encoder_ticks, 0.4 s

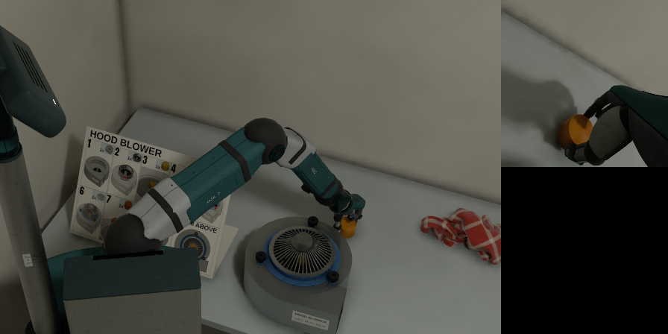R joints 61 66 81 -4 0, 398 -569 30, 0 0 -100, 49 -87 0, 29, tips 15 17 124, 15 78 126, 6 43 67. Torso joints 727. Base. Camera -963 -46 1569, 72 -13 -68, -14 -99 4
2737,2796,2973,2003,2048,29,15,17,124,15,78,126,6,43,67,727,0,0,2048

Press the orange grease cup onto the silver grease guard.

2737,2752,3001,2018,2048,14,16,32,122,17,62,123,6,44,63,727,0,0,2048
